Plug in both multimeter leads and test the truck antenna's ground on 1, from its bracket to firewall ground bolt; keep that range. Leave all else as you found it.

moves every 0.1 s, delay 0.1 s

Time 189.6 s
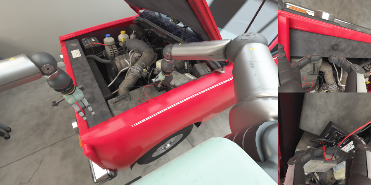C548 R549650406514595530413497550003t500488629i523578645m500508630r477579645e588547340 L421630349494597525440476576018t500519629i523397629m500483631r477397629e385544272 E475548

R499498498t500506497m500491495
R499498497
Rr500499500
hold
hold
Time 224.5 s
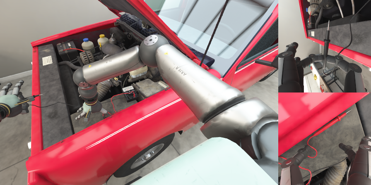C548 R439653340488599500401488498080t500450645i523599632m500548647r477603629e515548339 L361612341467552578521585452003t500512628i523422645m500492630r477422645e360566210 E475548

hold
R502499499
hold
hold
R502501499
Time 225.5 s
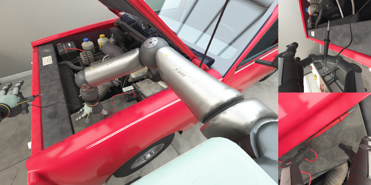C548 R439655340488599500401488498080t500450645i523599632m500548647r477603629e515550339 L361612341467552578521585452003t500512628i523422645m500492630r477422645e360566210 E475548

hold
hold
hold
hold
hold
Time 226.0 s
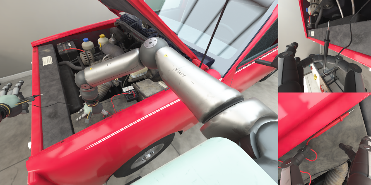C548 R439655340488599500401488498080t500450645i523599632m500548647r477603629e515550339 L361612341467552578521585452003t500512628i523422645m500492630r477422645e360566210 E475548

R501499500500500500500
R500500503
R498500507500501500500
R497500510
R496500511500501500500
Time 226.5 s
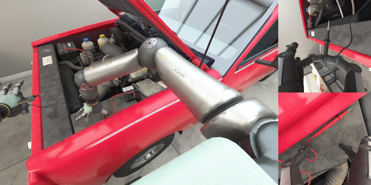C548 R438655342488599500401488499080t500450645i523599632m500548647r477603629e513550338 L361612341467552578521585452003t500512628i523422645m500492630r477422645e360566211 E475548

R495500513
R495500515500501501500
R496499516500502501500
R496500516500502501500
R496500516501502501500
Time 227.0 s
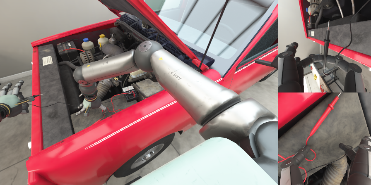C548 R435655350488599500401488502080t500450645i523599632m500548647r477603629e510552336 L361612341467552578521585452003t500512628i523422645m500492630r477422645e360566211 E475548

R497499516501503500500
R498500517500503500500
R498500516500503501500
R499499516
R499500516500502501500t500501501
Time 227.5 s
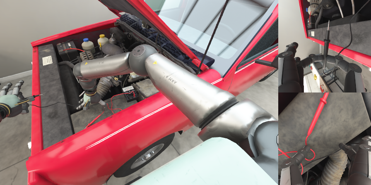C548 R432655359488599500401488507080t500450645i523599632m500548647r477603629e506554333 L362612341467552578521585452003t500512628i523422645m500492630r477422645e360566211 E475548

R499500515500503501500
R499500513501503500500
R500500511
R500500509501501501500
R500500507500501501500
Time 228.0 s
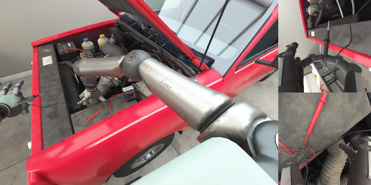C548 R431655367489599501401489511080t500450645i523599632m500548647r477603629e501556330 L361612341467552578521585452003t500512628i523422645m500492630r477422645e360566211 E475548

R501500505t500501500
R502500502
hold
hold
R502494499
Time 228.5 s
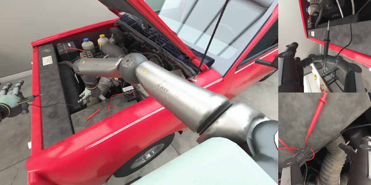C548 R431655369489599501401489512080t500450645i523599632m500548647r477603629e499557329 L362612341467552578521585452003t500512628i523422645m500492630r477422645e360566211 E475548

R502489499t500501500i500503497m500499500
R502485498t500505499m500495499
R503484495500501500500t500508494m500492494
R504486491500507500500t500510489m500490489
R504491486500512499500t500509489m500490486
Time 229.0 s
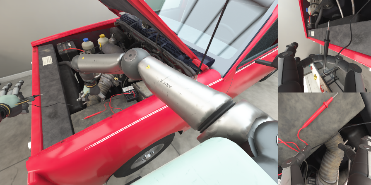C548 R431649368488599502402488514067t500457643i523599633m500541643r477603629e502552331 L362612341467552578521585452003t500512628i523422645m500492630r477422645e360566210 E475548

R505495481499515499500t500509488m500490489
R505498479499517499500t500509492m500490494
R504499479499518499500m500490498
R504499480499517499500t500504498m500490500
R504499482499515499500t500503500m500495500
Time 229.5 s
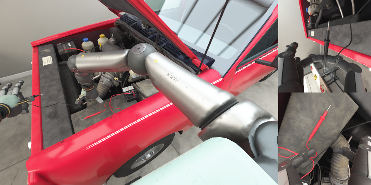C548 R432647359491600504409490540040t500470629i523599633m500527631r477603629e506552333 L362612341467552578521585452003t500512628i523422645m500492630r477422645e360566210 E475548

R504499484500513499500t500505501m500495500
R504499486500511499500t500507501m500495500
R503499488499509499500t500505501e495500498
R502499493499505500500t500504500
R502498497500502500500t500504500
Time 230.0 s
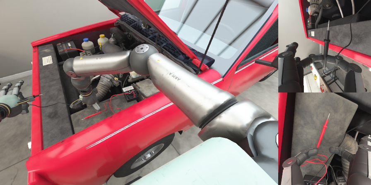C548 R433647351494600505421492560024t500476629i523599633m500518631r477603629e507553334 L361612341467552578521585452003t500512628i523422645m500492630r477422645e360566210 E475548

Rt500504500
Rt500499500
R502500499t500502499i500503497m500495498r500498502
R502502499500504500500t500502500i500504496m500500499r500500501
R502504498500508500500t500503500m500501500
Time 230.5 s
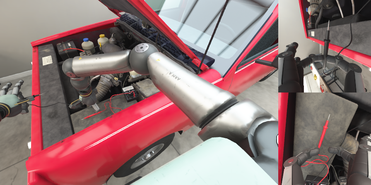C548 R433647351494600505423492564018t500479629i523598633m500514630r477602629e507553334 L362611341467552578521585452003t500512628i523422645m500492630r477422645e360566210 E475548

R502505497500511500500i500504496
R502507497500513500500
R502508497500515500500r500502498
R503509497499516500500
R503509497499515500500i500504496
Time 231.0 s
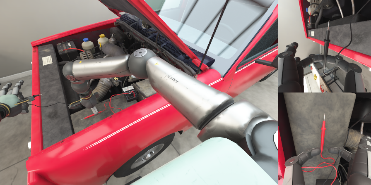C548 R433651350496600506440493579018t500481629i523598633m500517630r477601631e506556333 L362611341467552578521585452003t500512628i523422645m500492630r477422645e360565210 E475548

R502510497500513500500i500506494
R501511498
R502512499500502500500
R502511499i500504496
R502508500
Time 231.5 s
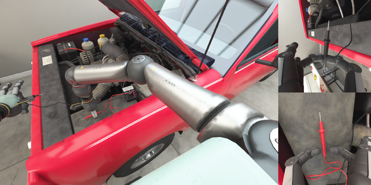C548 R433658349497600506452493588018t500481629i523599632m500517630r477601631e504562332 L362611341467552578521585452003t500512628i523422645m500492630r477422645e360565210 E475548

R502504500
R502501499
hold
Ri500504496
hold
R502501499
R503502499
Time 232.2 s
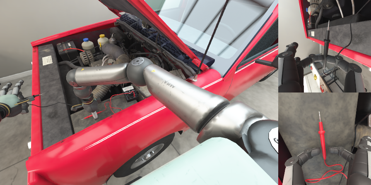C548 R433660349497600506452493588018t500481629i523598633m500517630r477601631e504563332 L362611341467552578521585452003t500512628i523422645m500492630r477422645e360566210 E475548

R502503499i500504496
R502504500501500501500
R502499499500500500500
R502498500500500500500
Ri500504496
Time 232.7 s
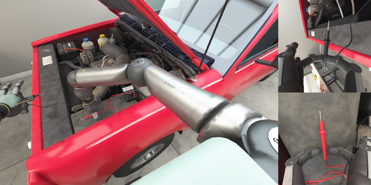C548 R434661349497600506452493588017t500482628i523598633m500517630r477601631e504564332 L361611341467552578521585452003t500512628i523422645m500492630r477422645e360566211 E475548

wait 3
Rt500499500i500504496
hold
R502500499
hold
R502501499i500504496
Rt500503500i500505495m500497500r500502498
Rt500504500m500495500
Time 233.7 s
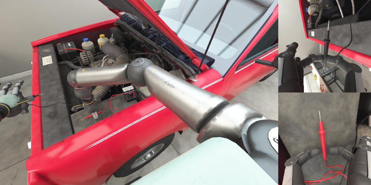C548 R434661349497600506452493588017t500482628i523597634m500517630r477601631e504564332 L362611341467552578521585452003t500512628i523422645m500492630r477422645e360566211 E475548

Rt500504501
Rt500503501m500495500r500502498
Rt500503501m500495500
Rt500503501m500495500
Rt500499500m500499499
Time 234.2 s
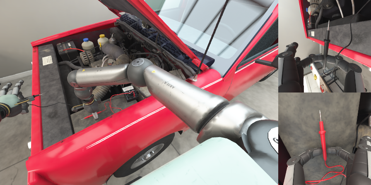C548 R434661349497600506452493588007t500486629i523598633m500510631r477600631e504564332 L361611341467552578521585452003t500512628i523422645m500492630r477422645e360566211 E475548

Rt500500499i500503498m500496497r500500499
Rt500501499i500499501r500497503
Rt500503499i500496503m500495497r500495504
Ri500494504m500495498r500495504
Ri500495504r500496503
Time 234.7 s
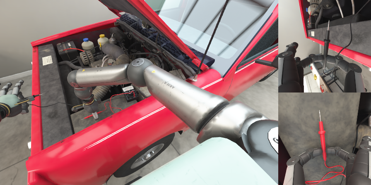C548 R434661349497600506452493588006t500486628i523597634m500509630r477597634e504564332 L362611341467552578521585452003t500512628i523422645m500492630r477422645e360566211 E475548

Ri500494504r500496503
R501499499i500494504
R501496499i500497502
R502493499i500497502
R502492500
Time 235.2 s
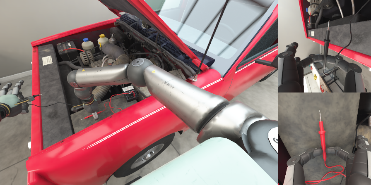C548 R434660349497600506452493588005t500487628i523589640m500509630r477591638e505563332 L362611341467552578521585452003t500512628i523422645m500492630r477422645e360566210 E475548

R502493499
hold
R502498499
hold
hold
R503489498t500504499m500493497
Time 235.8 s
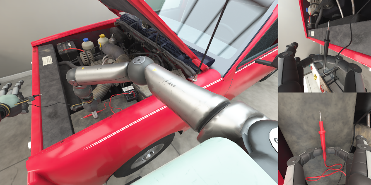C548 R434658349497600506452493588005t500487628i523587641m500509630r477591639e505562332 L362611341467552578521585452003t500512628i523422645m500492630r477422645e360565210 E475548

R504478496t500506497m500489494
R504470493t500508496i500499500m500486492e503482504
R504467490501498501500t500508495i500498501r500499501e504472505
R504465484503491504500t500509495i500497501r500498501e513465507
R504466478505485506500i500496502m500487492e518466509
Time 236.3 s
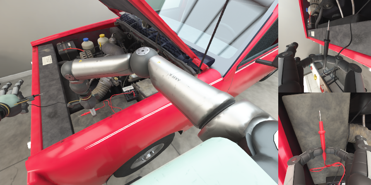C548 R434645346495600508450491586003t500487628i523586642m500508630r477591639e510549336 L362611341467552578521585452003t500512628i523422645m500492630r477422645e360566210 E475548

R505468475506483506500i500496502
R504467474506482507500i500495502r500502499
R505468473506481507500
R506468473506482507500
R508469470506483508500
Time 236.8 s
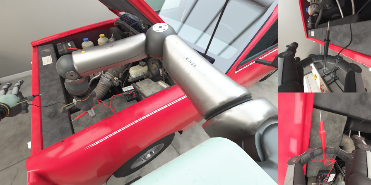C548 R436627332478596515427474563003t500487628i523579644m500508630r477587641e521537340 L361611341467552578521585452003t500512628i523422645m500492630r477422645e360565210 E475548

R510469468506483509500
R512469467506484509500e520483503
R514470467505486509500e521484503
R514473468504487509500e521488503
R513476471504488508500
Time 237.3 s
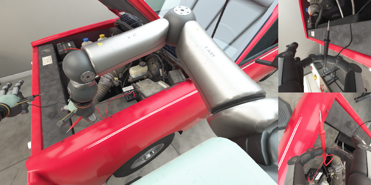C548 R441611315457589516418455536003t500487628i523578645m500508630r477588640e533529342 L361611341467552578521585452003t500512628i523422645m500492630r477422645e360566211 E475548

R512479476504490507500
R510482479503492506500e510500502
R508486483502493505500
R506490486502494504500
R504493492
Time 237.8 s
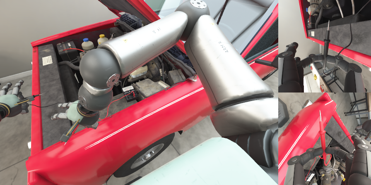C548 R445601304446583513419444520003t500487628i523578645m500508630r477588640e537527343 L361611341467552578521585452003t500512628i523422645m500492630r477422645e360566211 E475548

hold
hold
hold
hold
hold
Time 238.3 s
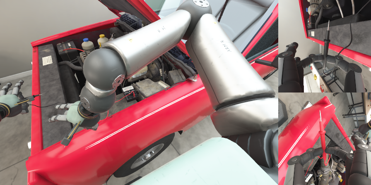C548 R445600302444582512420442517003t500487628i523578645m500508630r477588640e538527343 L361611341467552578521585452003t500512628i523422645m500492630r477422645e360566211 E475548

hold
hold
hold
hold
B500499496
B500497484
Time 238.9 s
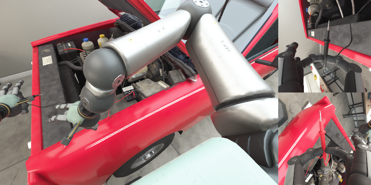C548 R445600302444582512420442517003t500487628i523578645m500508630r477588640e538527343 L361611341467552578521585452003t500512628i523422645m500492630r477422645e360566211 E475548

B500494467
B499491451
B499489440
B499488436
B500488435
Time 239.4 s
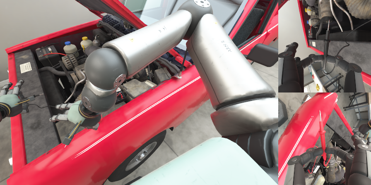C548 R446600303444582512420442517003t500487628i523578645m500508630r477588640e543527342 L362611341467552578521585452003t500512628i523422645m500492630r477422645e361566215 E475548

B499489438
B499492450
B499494463
B500497480
B501498490
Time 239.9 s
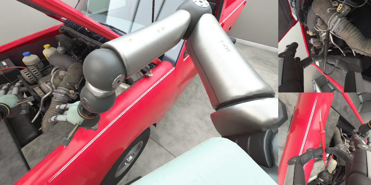C548 R445600302444582512420442517003t500487628i523578645m500508630r477588640e538526342 L361611341467552578521585452003t500512628i523422645m500492630r477422645e359565210 E475548

B503498484
B505496469
B507494452
B508491441
Lt500491495m500513494r500501500 B509490434
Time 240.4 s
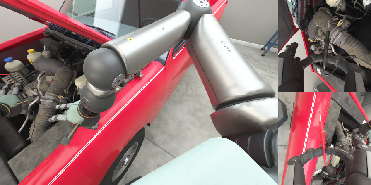C547 R446600303444582513420443517003t500487628i523578645m500508630r477588640e543527344 L362612342467552579521585452003t500512628i523422645m500492630r477422645e362566217 E475548

B509490434
B508492438
Lt500492495m500513492 B507493447
B505495460
B503497476
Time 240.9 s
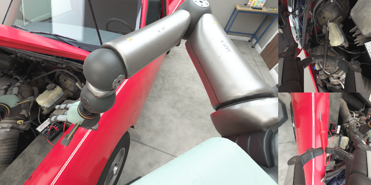C548 R445600302444582512420442517003t500487628i523578645m500508630r477588640e537526341 L361611340467553578521585452003t500512628i523422645m500491632r477423645e359565209 E475548

hold
hold
Lm500514491
hold
hold
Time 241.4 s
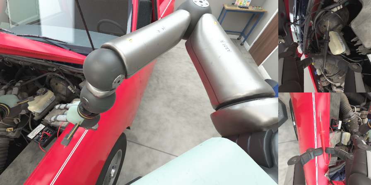C548 R445600302444582512420442517003t500487628i523578645m500508630r477588640e538527343 L361611341467552578521585452003t500512628i523422645m500491632r477423645e360566211 E475548

hold
hold
hold
R501499498
hold
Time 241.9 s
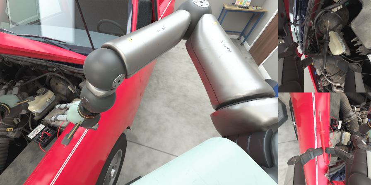C548 R445600302444582512420442517003t500487628i523578645m500508630r477588640e538527342 L361611341467552578521585452003t500512628i523422645m500491632r477423645e360566210 E475548

hold
R507500509500503501500 L505500505500502502500
R512501519501506502500 L509501511501503504500
R516502526501508503500 L513502516501504505500
R518503532502510504500 L515503519501506506500
